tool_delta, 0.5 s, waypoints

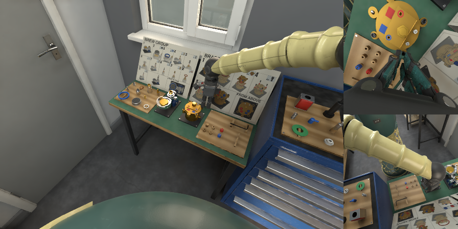R 189 633 652, 0 100 0, 27 0 96, 9. Camera 1473, 0 74 67, 100 0 0

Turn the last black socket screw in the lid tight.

R504512498500499429515
